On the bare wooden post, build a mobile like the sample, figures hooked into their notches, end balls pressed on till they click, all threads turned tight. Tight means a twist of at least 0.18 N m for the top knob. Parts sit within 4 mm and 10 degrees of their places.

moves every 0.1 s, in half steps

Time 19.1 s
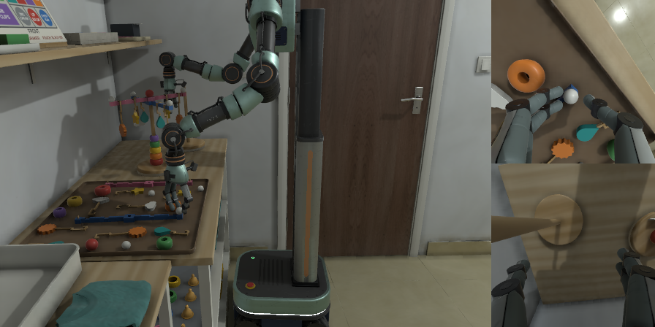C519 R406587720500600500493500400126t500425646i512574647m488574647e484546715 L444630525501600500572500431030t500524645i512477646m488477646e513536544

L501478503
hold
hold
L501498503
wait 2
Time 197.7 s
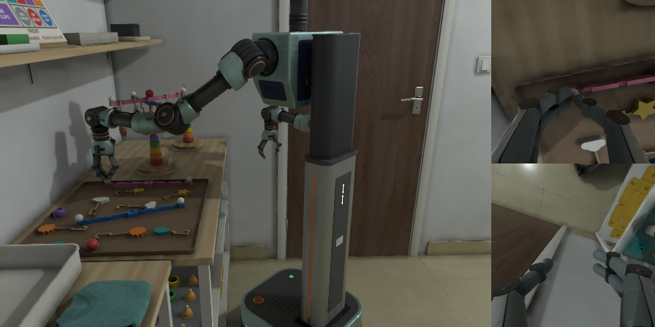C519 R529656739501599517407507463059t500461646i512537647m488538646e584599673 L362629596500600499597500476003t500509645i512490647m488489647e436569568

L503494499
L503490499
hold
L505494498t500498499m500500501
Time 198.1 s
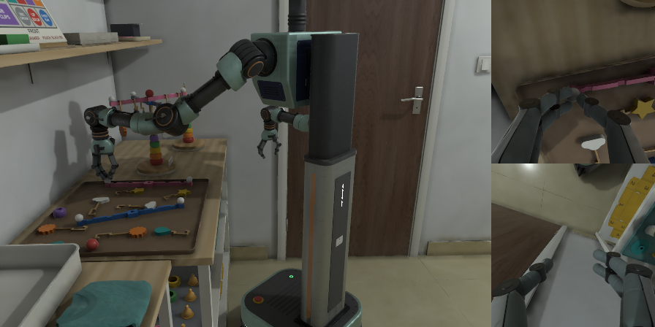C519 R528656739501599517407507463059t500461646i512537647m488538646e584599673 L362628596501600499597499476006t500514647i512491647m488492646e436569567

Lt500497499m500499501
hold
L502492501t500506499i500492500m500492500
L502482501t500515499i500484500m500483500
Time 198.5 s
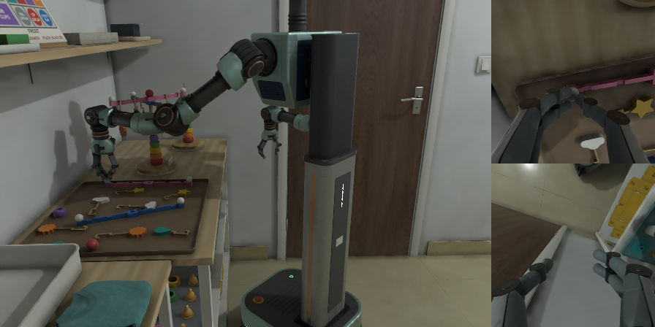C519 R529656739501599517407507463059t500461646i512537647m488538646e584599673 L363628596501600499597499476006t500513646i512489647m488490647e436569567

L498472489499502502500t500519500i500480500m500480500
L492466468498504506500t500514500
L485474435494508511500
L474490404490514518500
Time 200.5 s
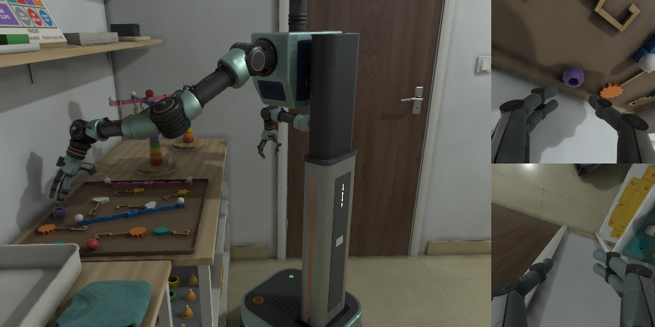C519 R529656739501599517407507463059t500461646i512537647m488538646e584599673 L344625534458587474552500414045t500532646i512469647m488470647e444558526

L504528499
L504530499
L504530499
L502526501
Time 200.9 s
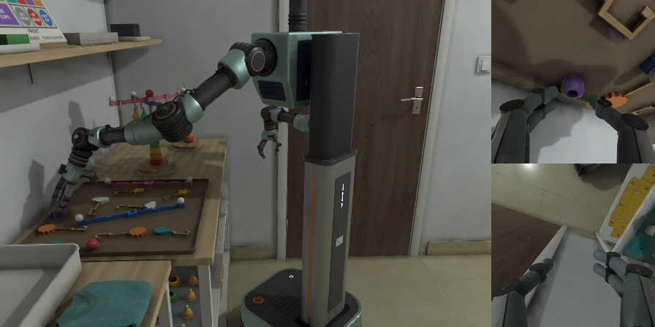C519 R528656739501599517407507463059t500461646i512537647m488538646e584599673 L344631534457586474551500414045t500532646i512469647m488470647e445562529

L504522501
L502514501
L502508501
hold
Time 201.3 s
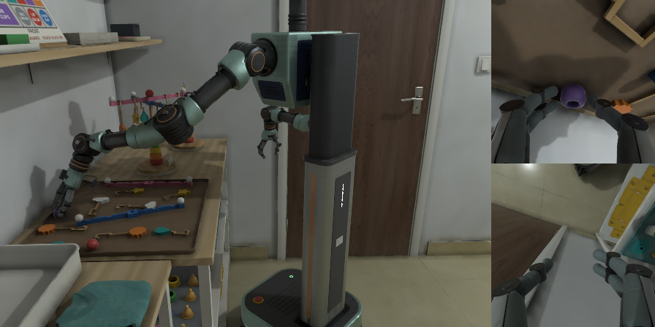C519 R529656739501599517407507463059t500461646i512537647m488538646e584599673 L344635534457586474551500414045t500532646i512469647m488470647e445565532

L505500498m500499500
hold
hold
Lt500495500i500505500m500504500
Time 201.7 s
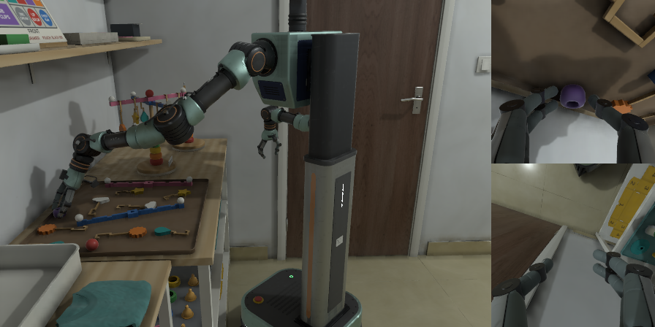C519 R529656739501599517407507463059t500461646i512537647m488538646e584599673 L344635534457586474551500414045t500531646i512469647m488470647e445565532

Lt500489500i500512500m500511500
Lt500496499i500503499m500503500
Lt500492498i500507499m500506499
Lt500490497i500509498m500507498
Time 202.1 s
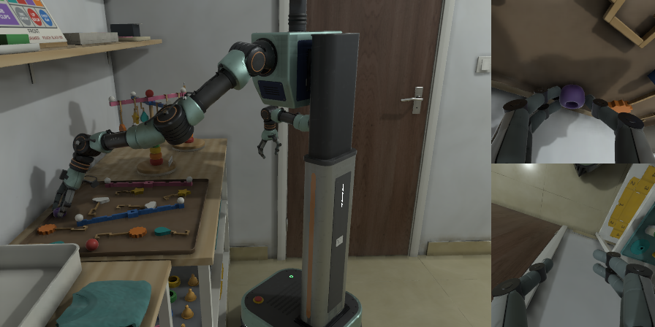C519 R529656739501599517407507463059t500461646i512537647m488538646e584599673 L344635534457586474551500414032t500524645i512474646m488476646e445565532

Lt500491497i500508498
Lt500492497i500509498m500507498
L503494499
L503486499t500492498
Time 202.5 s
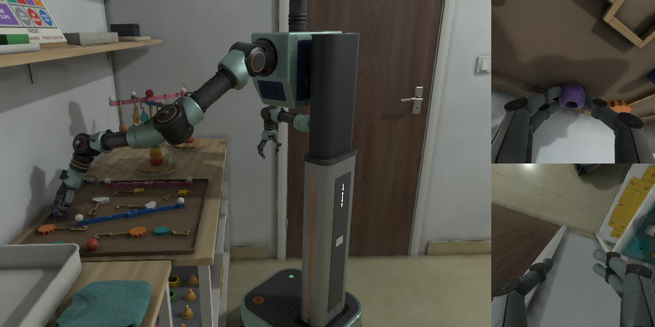C519 R528656739501599517407507463059t500461646i512537647m488538646e584599673 L344635534457587474552500414031t500524645i512475646m488477646e445565531

L503468499t500493499i500507499m500505499
L504450501t500495499i500506499m500504499
L507434511498500499500
L515426524497502497500
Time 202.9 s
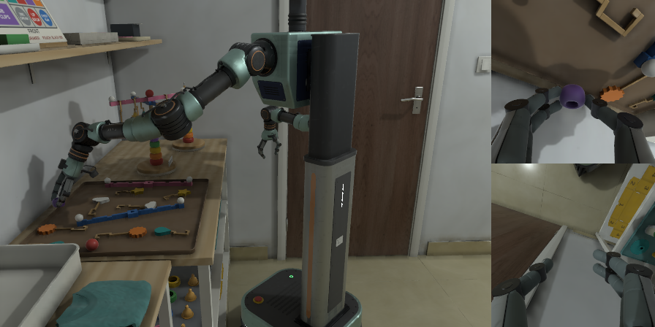C519 R529656739501599517407507463059t500461646i512537647m488538646e584599673 L345624535457586473551499414031t500524645i512475647m488477646e444560527

L527424550491506497500
L541424571484510497500
L549422583480512502500t500492498i500507498m500505499
L549416585478512507500i500508498m500506499
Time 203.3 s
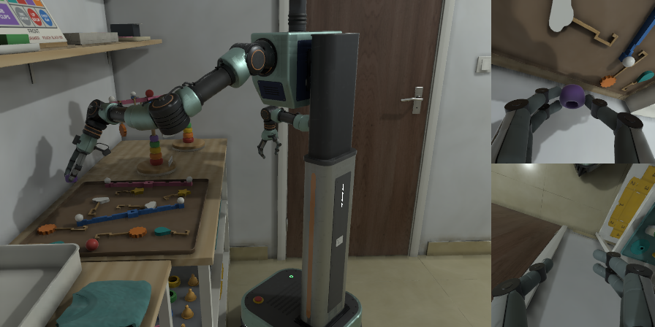C519 R529656739501599517407507463059t500461646i512537647m488538646e584599673 L353608550455583466545488411031t500524645i512475647m488477646e444555523

L547410582481512512500t500491497
L546406580483512517500t500490497i500509497m500507498
L546404575488512523500i500509498
L546402575493512527500
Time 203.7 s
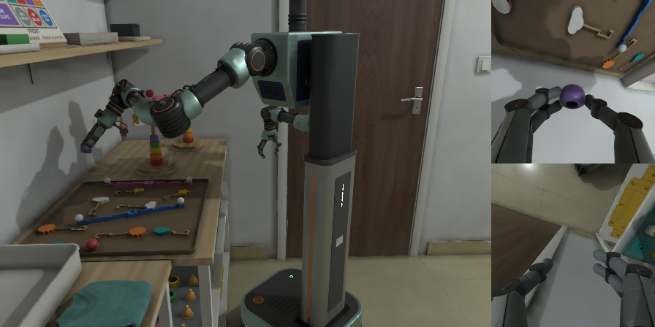C519 R528656739501599517407507463059t500461646i512537647m488538646e584599673 L362588567441571463539484409030t500524645i512476647m488477646e444558526

L544404573499512527500
L544406573503514529500
L544406573508516530500
L545408577513518530500
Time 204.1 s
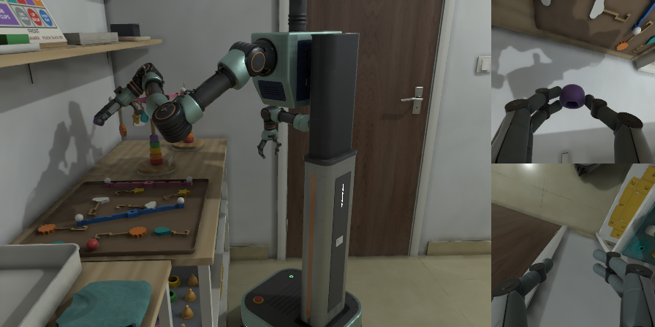C519 R529656739501599517407507463059t500461646i512537647m488538646e584599673 L371568584423558473531496405030t500524645i512476647m488477646e444563531

L544412579517522529500
L543418583522526527500
L543420589525530526500t500492498i500508498m500505499
L540428590526532524500t500493498i500507498
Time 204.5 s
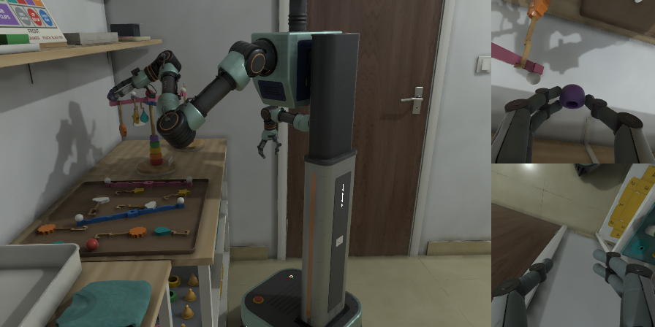C519 R529656739501599517407507463059t500461646i512537647m488538646e584599673 L379550603410544497510516402031t500524645i512476647m488477646e445571541

L536434591527534520500t500492498i500508498
L535440588528536518500t500491497m500506498
L528456565521528514500t500492498
L520474541512518508500t500491497
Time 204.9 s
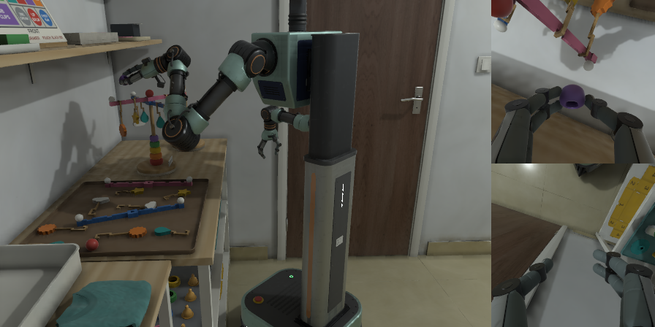C519 R529656739501599517407507463059t500461646i512537647m488538646e584599673 L385539620408531524486532406030t500524645i512476647m488477646e446577550

L510486519507510505500t500492498
Lt500494498i500507498m500504499
L501498498
hold
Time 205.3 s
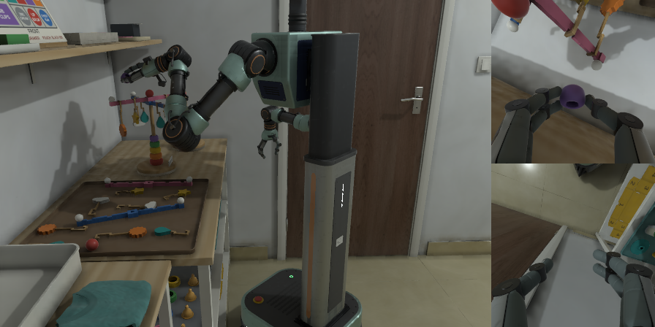C519 R529656739501599517407507463059t500461646i512537647m488538646e584599673 L386538622409530527483534407031t500524645i512476647m488477646e447577551

Li500506498
B500500499
B499498490
B496496473
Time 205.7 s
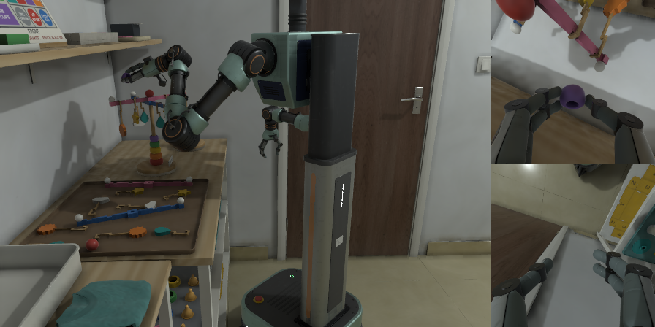C519 R532656740501599517407507465059t500461646i512537647m488538646e585599672 L386539625409530529482534408031t500524645i512476646m488477646e446577552

B493493455
B492492443
B491491440
B492491443
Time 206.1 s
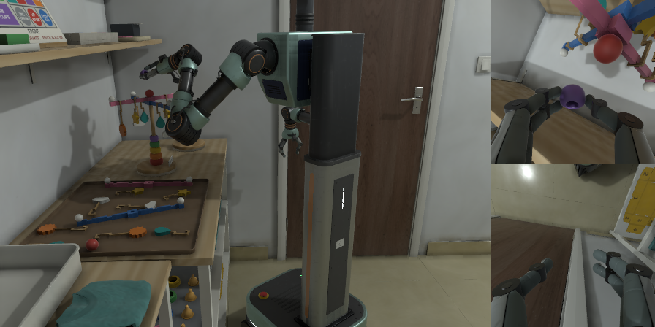C519 R561656741504599516402507481059t500461646i512537647m488538646e601599667 L399538653415530544467533412031t500524645i512476646m488477646e445577569

B494493455
B496496473
hold
hold
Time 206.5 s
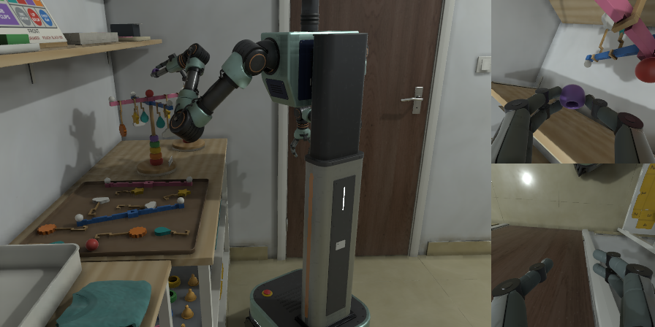C519 R573656741505599516401507488059t500461646i512537647m488538646e610599662 L405538663418530549461533414031t500524645i512476646m488477646e446578579

hold
hold
hold
hold
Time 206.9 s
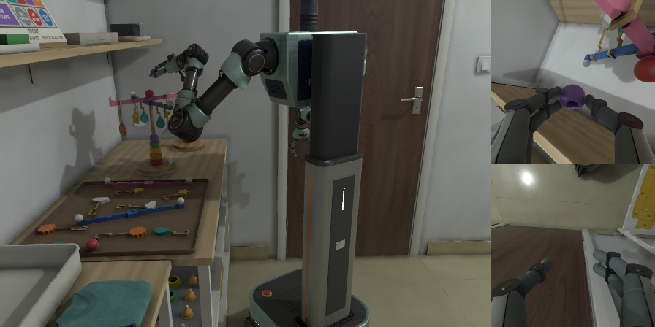C519 R572656741505599516401507487059t500461646i512537647m488538646e609599663 L404538663418530549461533414031t500524645i512476646m488477646e446577579

hold
hold
L498500506499500496500
L497504520499502491500
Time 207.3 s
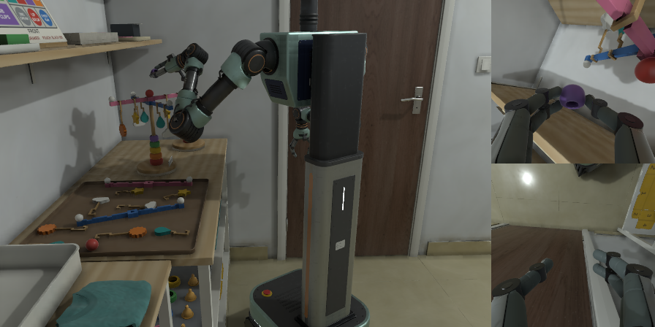C519 R572656741505599516401507487059t500461646i512537647m488538646e609599663 L404539664419532549461534414031t500524645i512476646m488477646e446578580

L498508548493508485500
L499512576487512476500
L505510601480520474500
L512508617474528478500
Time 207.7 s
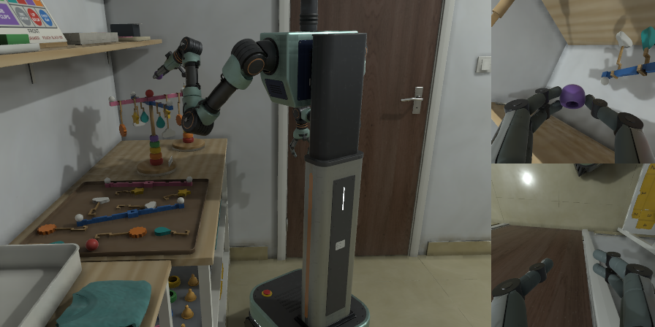C519 R572656741505599516401507487059t500461646i512537647m488538646e609599663 L404542682432551553457531415031t500524645i512476646m488477646e453580605

L518506619468536482500
L522504618465540486500
L527506611463542489500t500492498i500507498m500506499
L532508609463544491500t500491497i500508498
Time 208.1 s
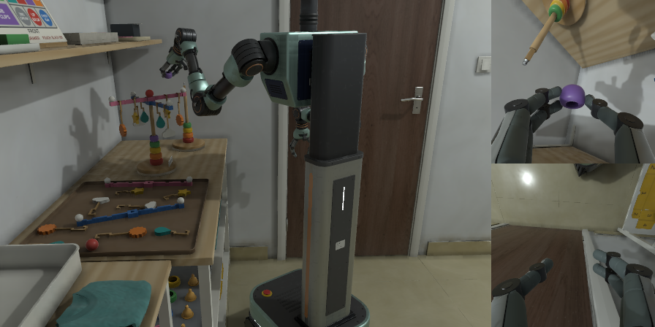C519 R572656741505599516401507487059t500461646i512537647m488538646e609599662 L409544708454571553435515425031t500524645i512476646m488477646e460568632

L541514601462542493500t500490497m500507498
L549516596466542494500
L551520577472536496500
L548522557478528496500
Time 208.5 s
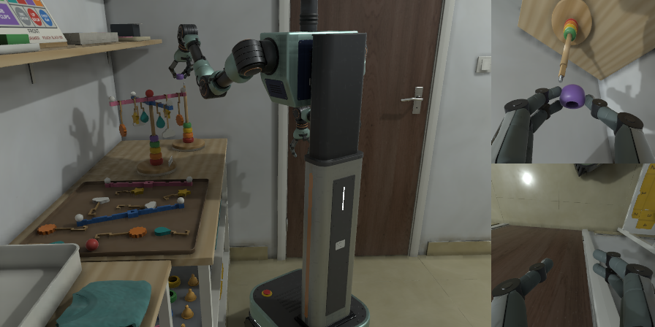C519 R572656741505599516401507487059t500461646i512537647m488538646e609599662 L419549727472585545417502444030t500524645i512476646m488477646e465552647

L531518532488516498500t500492498i500507498m500505498
L511512510496506501500t500494499i500506499m500504499
L500506500500502500500
hold
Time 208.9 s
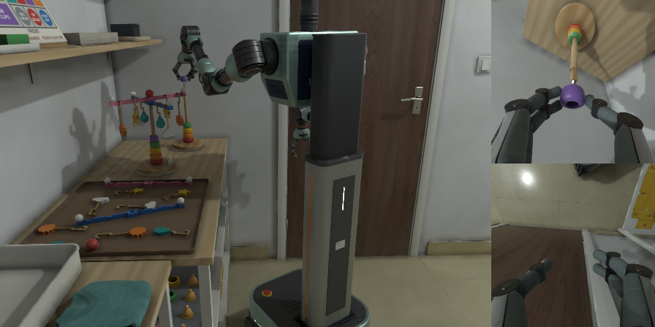C519 R572656741505599516401507487059t500461646i512537647m488538646e609599662 L422551730474587543414500449031t500524646i512476647m488477646e468549650

Lt500493498
hold
L501498496
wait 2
L501502496
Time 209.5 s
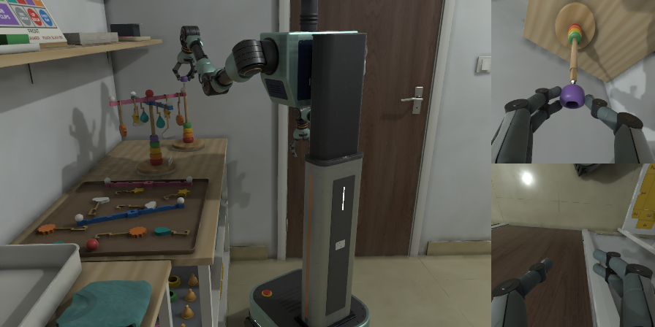C519 R572656741505599516401507487059t500461646i512537647m488538646e609599662 L422551730474586543414500449031t500524645i512476647m488477646e468550650

L501510496
L501520496
L501530496
L501540496
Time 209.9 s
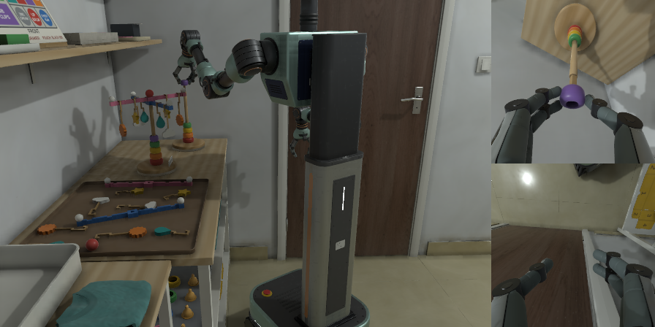C519 R572656741505599516401507487059t500461646i512537647m488538646e609599662 L422557730474586543414500449031t500524645i512476647m488477646e468553649

L501542496
L501538496
L501540498
L501546498
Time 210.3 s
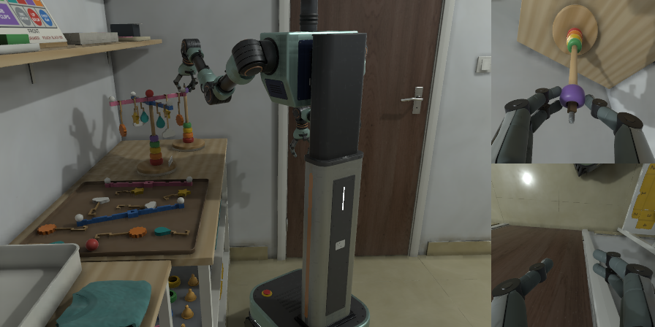C519 R572656741505599516401507487059t500461646i512537647m488538646e609599662 L422566730474586543414500449031t500524645i512476647m488477646e470558646

L501558498
L501574496
L501584496501500498500
L501586498
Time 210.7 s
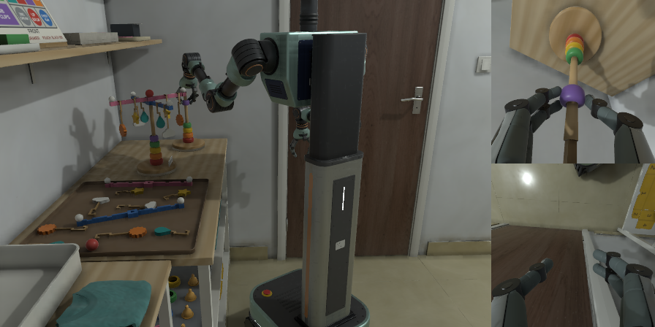C519 R572656741505599516401507487059t500461646i512537647m488538646e609599662 L422583730475587543414501449031t500524645i512476647m488477646e472566642

L501584496
L501578496
L501568496
L501552496t500492498i500507498m500505499
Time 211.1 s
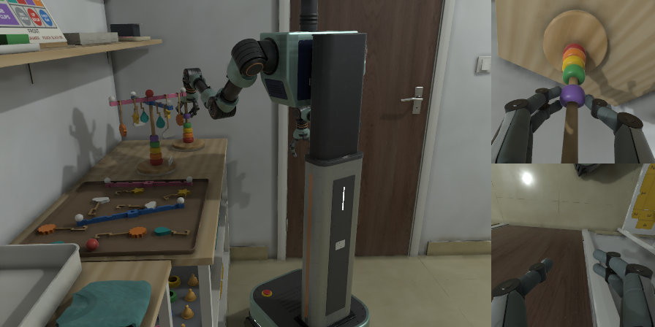C519 R572656741505599516401507487059t500461646i512537647m488538646e609599662 L422599730475587543414501449031t500524645i512476647m488477646e474572638

L501532496t500491498i500508498m500506499
L501516496t500492498i500507498
L501506496t500494498m500505498
hold
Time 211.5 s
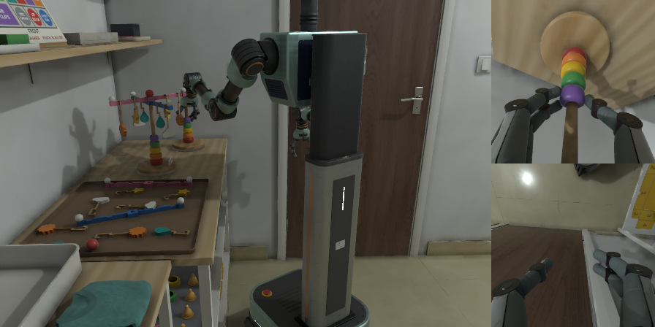C519 R572656741505599516401507487059t500461646i512537647m488538646e609599662 L422603730475587543414501449031t500524646i512476647m488477646e475573637

Lt500492498
Lt500491498i500508498m500506499
Lt500490497m500507498
Lt500495499i500504499m500503499
Lt500501500i500501500m500500499
Lt500502500i500499500m500498500
Lt500503500i500497500m500497500
Lt500504500i500496500m500496500
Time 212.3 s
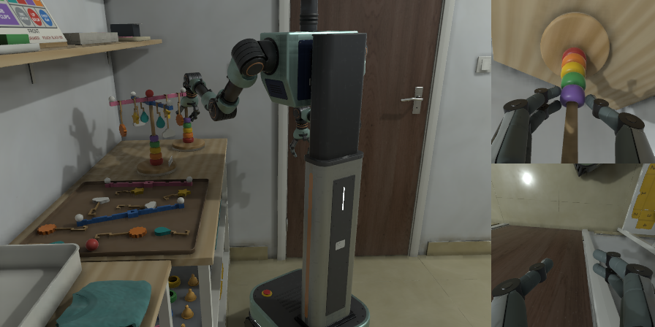C519 R572656741505599516401507487059t500461646i512537647m488538646e609599662 L422603730475587543414501449036t500527646i512474647m488475646e475573637

L501498498t500508500i500492500m500493500
Li500494500
Lm500495501
hold
hold
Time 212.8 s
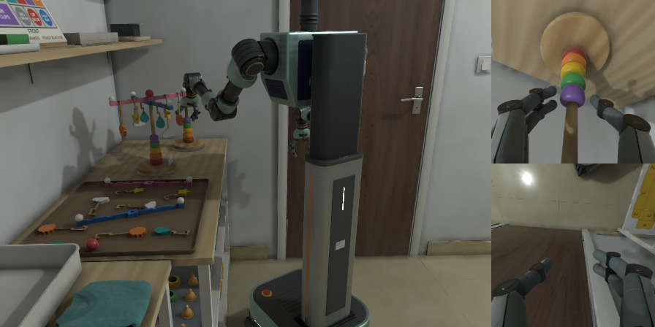C519 R572656741505599516401507487059t500461646i512537647m488538646e609599662 L422603730475587543414501449050t500534646i512467647m488467647e475573637

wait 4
L499498497
hold
hold
hold
R493482502503500503500 L503490491
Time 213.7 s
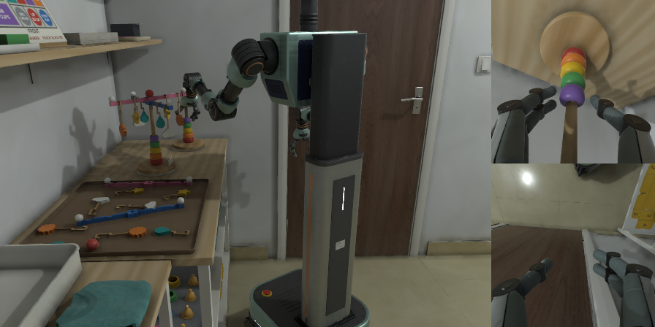C519 R572656741505599516401507487059t500461646i512537647m488538646e609599662 L422603730475587543414501449050t500534646i512467647m488467647e475573637

R483464507511498506500 L509480482
R470432513518496510500 L515462469
R461406516524494515500 L523446459
R457388515528494518500 L525434452501500503500
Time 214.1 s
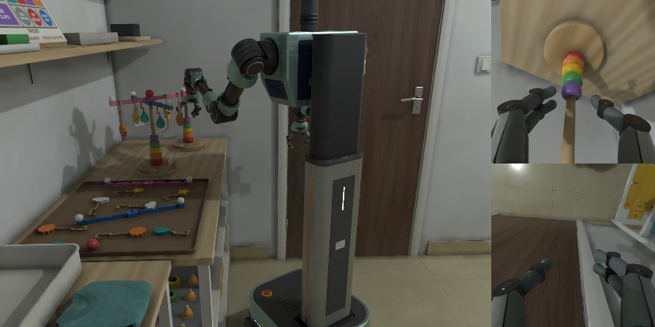C519 R566643744497596528401501485059t500461646i512537647m488538646e609599661 L425596724475586544414501449050t500534646i512467647m488467647e476576635

R461390510528496518500 L523426453505500504500
R473412505523498514500 L510412465511500510500
R485444501514498509500 L497402480520500515500
R492472499507498505500 L488390487531500521500
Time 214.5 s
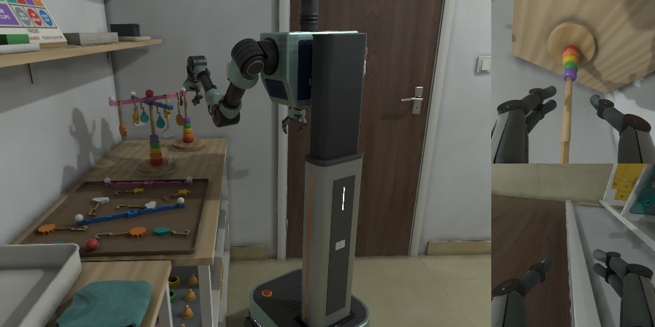C519 R559624746487590542402493483059t500461646i512537647m488538646e609600659 L427577717469580551414499449050t500534646i512467647m488467647e478579633

L480386491538500526500
L477382492543502528500
L479380493545502529500
L481388493544498526500
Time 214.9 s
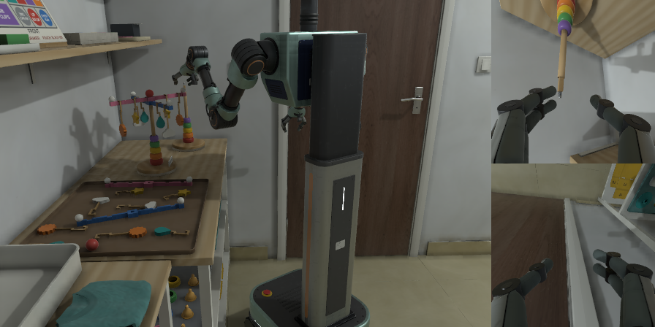C519 R559623746486589543402493482059t500461646i512537647m488538646e608600659 L422552716456554572414498449050t500534646i512467647m488467647e475580629

L484396492538496524500
R503498499 L490420492528496518500
L494450494518496510500
L498476495509498505500
